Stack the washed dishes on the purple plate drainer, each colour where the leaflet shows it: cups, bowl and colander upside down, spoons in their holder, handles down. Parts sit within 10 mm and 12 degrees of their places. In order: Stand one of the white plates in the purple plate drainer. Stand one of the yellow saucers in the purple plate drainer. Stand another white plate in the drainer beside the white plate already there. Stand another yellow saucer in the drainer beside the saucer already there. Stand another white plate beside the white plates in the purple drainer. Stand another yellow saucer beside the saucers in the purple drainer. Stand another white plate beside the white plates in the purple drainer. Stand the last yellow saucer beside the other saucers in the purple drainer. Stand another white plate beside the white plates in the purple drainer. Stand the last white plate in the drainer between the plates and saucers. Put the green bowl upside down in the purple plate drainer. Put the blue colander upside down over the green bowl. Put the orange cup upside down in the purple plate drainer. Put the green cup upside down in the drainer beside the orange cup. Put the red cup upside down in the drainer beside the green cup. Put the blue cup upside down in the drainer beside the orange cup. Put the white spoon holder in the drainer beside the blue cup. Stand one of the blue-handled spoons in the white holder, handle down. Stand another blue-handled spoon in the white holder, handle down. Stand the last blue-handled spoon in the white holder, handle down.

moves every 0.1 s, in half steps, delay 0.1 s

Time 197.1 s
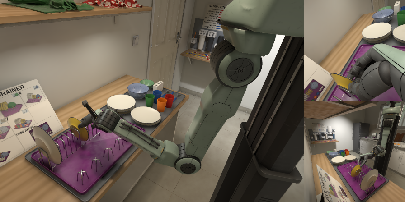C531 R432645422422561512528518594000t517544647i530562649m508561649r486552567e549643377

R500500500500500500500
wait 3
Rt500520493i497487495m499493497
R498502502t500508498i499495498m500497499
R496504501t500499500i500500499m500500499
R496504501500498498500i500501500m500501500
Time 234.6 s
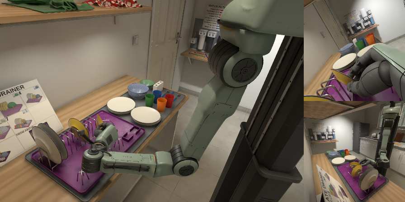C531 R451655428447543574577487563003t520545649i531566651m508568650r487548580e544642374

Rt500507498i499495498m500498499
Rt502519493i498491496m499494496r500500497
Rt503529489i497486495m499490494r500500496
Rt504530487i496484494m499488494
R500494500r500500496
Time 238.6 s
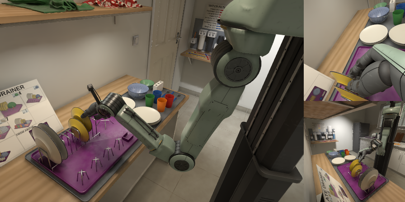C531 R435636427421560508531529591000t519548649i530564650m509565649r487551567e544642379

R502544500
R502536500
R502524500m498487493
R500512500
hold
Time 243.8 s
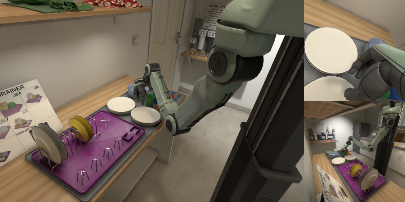C531 R497660506508599486452516586039t519527649i531585650m508585650r487548579e544632419

R500536498
R503524496
R504516491
R507508487498500498500
R510506482496500497500
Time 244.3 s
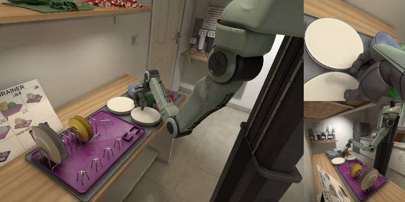C531 R497669505508598485452517586042t519526649i531586650m508587650r487548579e545634416

R513506476493500496500
R516506473489500494500
R518504471487500493500
R519504469486500491500
R517504469486500491500
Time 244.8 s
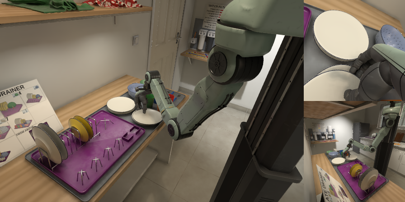C531 R501671499513597477453526584042t519526649i531587650m508587650r487548579e546635414

R514502472487500493500
R515502475487500493500
R512502480491500494500m500498500
R506500491495500497500
R498498502496500497500
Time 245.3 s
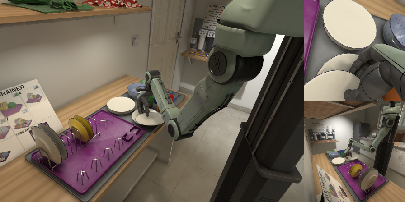C531 R505671491519592467455538581043t519526649i531587650m508588650r487548579e546635414

R491494513m500498500
R487490524500500500500
R484480527505500503500
R487462524511500506500m500501500
R498450510510496510500
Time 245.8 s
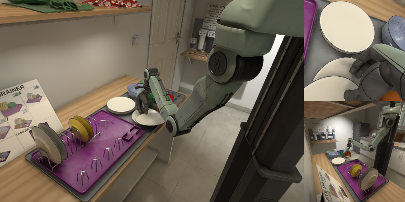C531 R503669495519592467455539580042t519526649i531587650m508586650r487548579e544632418

R520446490507486514500
R547454469504472519500
R574468446501456525500
R589480432504448529500
R589486432510452531500
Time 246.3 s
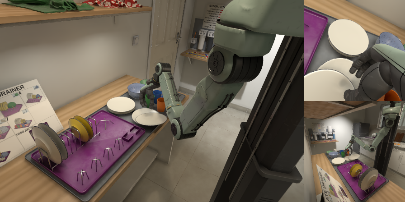C531 R511656490510597476434524571042t519526649i531587650m508587650r487548579e552636414

R585488436516458532500
R577490440520466531500
R570490445525476529500
R566488448527482530500
R554488456523488525500
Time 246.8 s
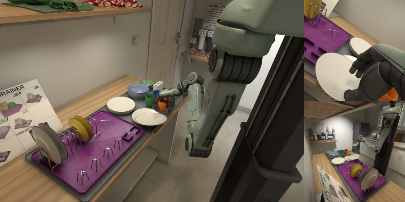C531 R533652474486599496410489543042t519526649i531587650m508587650r487548579e564642393

R542490466521494518500
R524494480514496511500
hold
R500502500
hold
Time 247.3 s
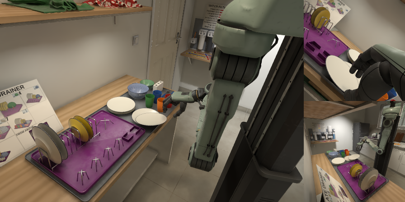C531 R541650467471595512411468533042t519526649i531587650m508587650r487548579e565644381

Rt500501500i500498500m500499500
R500506498501502506500t500505500i500495500m500495500
R502514500501502516500i500494500
R504526501500500533500t500505500i500494500m500494500
R504538501498500549500t500504500i500495500m500494500
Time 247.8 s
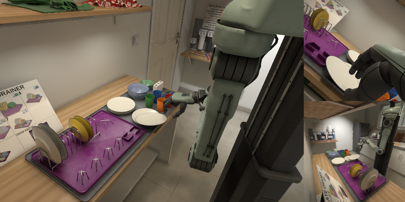C531 R541651467466593511413464534035t520529649i531582650m508583650r487548579e564644380

R504544503501504555500t500504500
R501546504501506553500t500503499i500497499m500498499
R495540503500504539500t499500500i500499500m500499500
R487532503500504522500t499500500
R483526505500502510500t500504499i500498499m500497499r500500499
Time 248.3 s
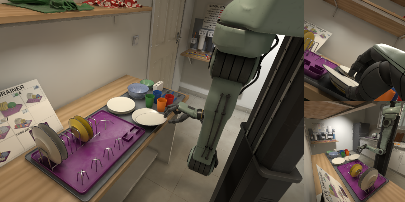C531 R540661468428568513439428535024t520534648i531577650m508577650r487548579e564644377

R479522504t500501500i500501500m500501500r500500499
R483514503t500501500i500501500m500501500r500500501
R490508500r500500501
R494504499
R498502500
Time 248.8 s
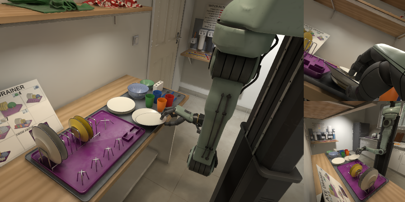C531 R535666469425564514443426535023t519535648i531577650m508577650r487548580e563644376

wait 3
Rt500504500i500496500m500496500
Rt500505500i500495500m500495500
Ri500495500m500495500
Rt500504500i500495500m500495500
Rt500504500i500495500m500495500
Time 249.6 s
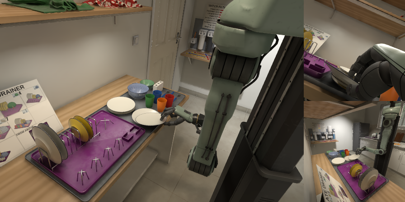C531 R535667469425564514443426535015t519539648i531573650m508573650r487548580e563644376

Ri500495500m500495500
Rt500504500i500495500m500495500
Rt500504500i500495500m500495500
Rt500504500i500494500m500499500
Rt500502500i500499500
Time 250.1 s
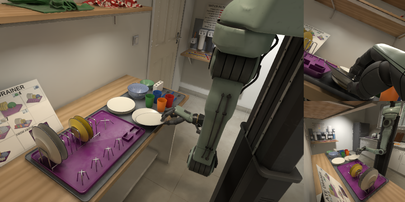C531 R535667469425564514443426535003t520545649i531566650m508566650r487548580e563644376

R500492500504500503500t501508498i499496498m500496498r500500499
R500482500505498505500t502518493i497491496m499490495r500500497
R500464500510494510500t503527488i496486494m499486493r500500496
R502444500515492515500t503527488
R504432501518492520500i497486494m499487493r500500497
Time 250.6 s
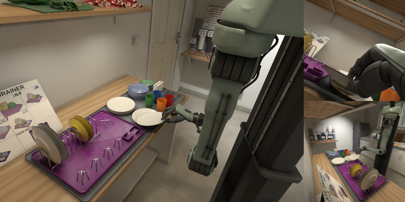C531 R535662469422560515446422531000t519547648i530563650m508564649r487548577e563644377

R502428500522490523500r500500497
R492426498517486518500r500500497
R478428496506482509500m498486493r500501497
R453432490493478494500r500501497
R424438483480476478500
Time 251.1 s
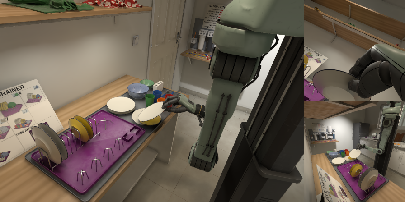C531 R532642468412546513456411513000t520549647i530564650m509565650r487549572e565644382

R409442477470478465500r500501497
R403444474466484458500
R403446474468492457500
R407448475470500457500t503524490m497485492r500502499
R411450476471508460500
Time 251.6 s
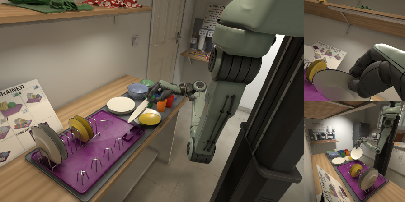C531 R509627461433572483426437524000t520549647i530564650m509565650r487550568e564643391

R413450474475518464500
R415450475476524469500
R417452475477530475500
R419454475477536481500
R422456474478540485500
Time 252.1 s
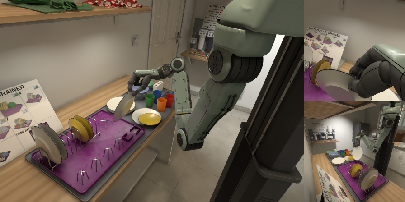C531 R485614453456585471417474549000t519548648i530564650m506564650r487552568e554639404

R424458472479542492500
R426458471478546498500
R429462469479548504500
R433468466480546508500
R436470463479546512500
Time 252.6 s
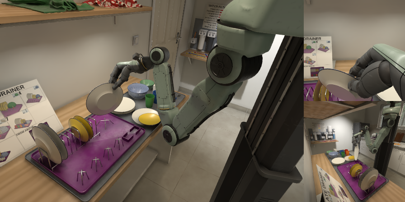C531 R464603446450582472444494582000t519548648i530564650m506563650r487552568e538636407

R440476461481546514500
R447484459482544517500
R452488456482542519500
R455494452484542519500
R461504449488540520500
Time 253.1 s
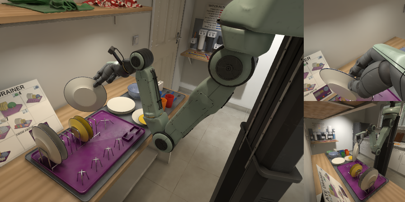C531 R447597435429569484483507598000t519548648i530564650m506563649r487552568e528636396

R466510446490536520500
R469512443492534519500t502525489m501488493
R473520440497532516500
R478528438501530515500
R481530435503528515500
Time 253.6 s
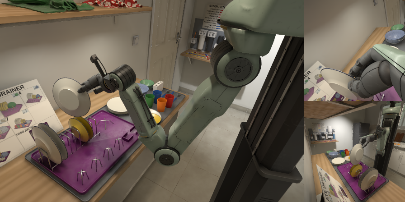C531 R436599421417555506517515598000t519548648i530564650m509563649r487552568e530638380

R482536427507524514500
R483544421514520511500
R489536433514514509500
R493526452511508506500
R497514475
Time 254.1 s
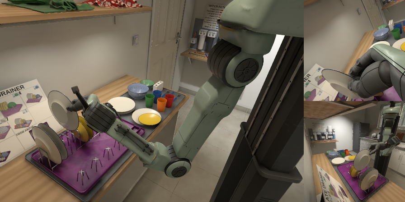C531 R432609402415543530536508593000t519548648i530564650m510563649r487552568e536640370

R499504494500500500500
hold
hold
R495500493
R488504487
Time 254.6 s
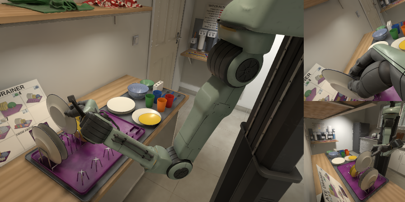C531 R431611399415542532538507592000t519548648i530564650m510563649r487552568e537640369

R478508479500498502500
R473512474500496502500
R478514477
R485514485
R493516494
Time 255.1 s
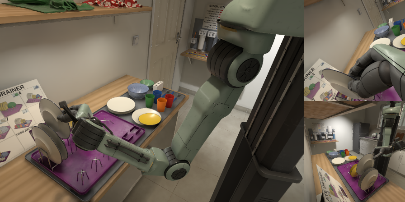C531 R425614393414542530536507593000t519548648i530564650m510563649r487552568e534639367

R500520500500498502500
R502528502
R504534503
R503540505t503525489m497488494
R503546505
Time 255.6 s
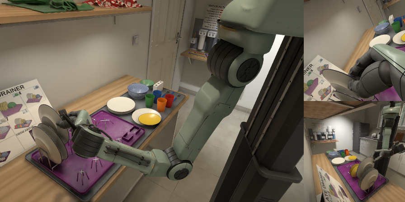C531 R425621393414541530536508593000t519548648i530564650m510563649r487552568e537640368

R503550505
R503552505
R504546503
R504540501
R502528500
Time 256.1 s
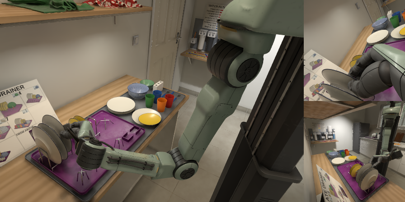C531 R425635394414541530536508593000t519548648i530564650m509563649r487552568e543642370

R500514500
R500504500
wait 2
R500500500t502519493i498489496m498491496
Rt501507498i499496499m499497499
Rt500499500i500501500m501500500
Rm501501500
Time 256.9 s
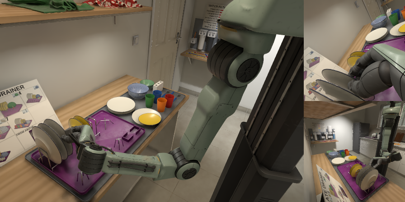C531 R425639394414541529535508593000t519547648i531564650m508563649r487552568e544642370

Ri500501500
Rt500500499i500501500m500501500
Rt500498500i500503500m500503500
Rt500493500i500507500m500508500r500499503
Rt500492501r500499506
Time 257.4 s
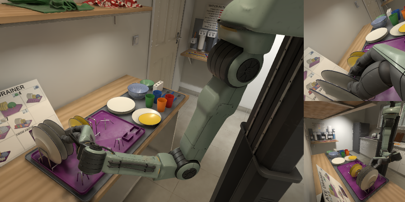C531 R425639394414541529535508593002t519545648i530566650m509566650r487552568e544642370

Rt500494501r500499506
Rt500495501r500499506
Rt500495501m499500500r500498505
Rt500494501r500498505
R500500498
